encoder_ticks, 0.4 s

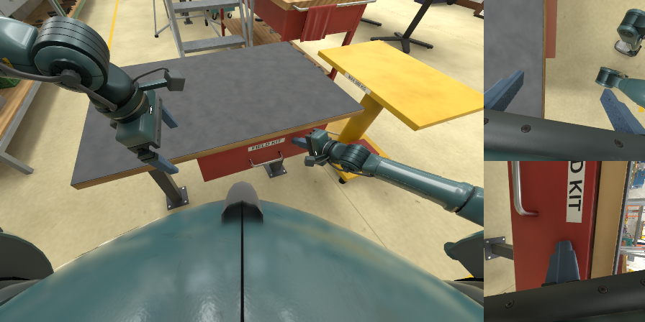R joints 36 56 -66 100 -150 13 -67, 538 -194 739, 72 51 -47, 31 38 87, 0. L joints 131 51 -126 133 -81 59 -7, 360 155 923, 19 -19 -96, -97 -17 -15, 110. Torso joints 306. Base. Head 0 54. Camera 100 0 1224, 58 0 -81, 0 -100 0
2460,2688,1295,3180,341,2192,1289,0,3538,2633,616,3566,1131,2717,1972,110,306,0,0,2048,2049,2667

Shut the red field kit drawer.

2479,2659,1287,3141,416,2197,1214,0,3536,2632,616,3562,1132,2717,1969,110,306,0,0,2048,2049,2667
